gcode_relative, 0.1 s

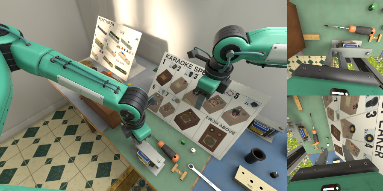R 465 -176 224, 0 -1 -100, 78 -63 0, 50. L 371 52 93, 0 0 -100, -73 -68 1, 21. Base. Camera 134 5 594, 68 5 -73, 8 -100 0

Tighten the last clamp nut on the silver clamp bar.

T2 G91 G1 X-0.2 Y0.5 Z0.3 A0.0 B0.1 C11.9 S21.2
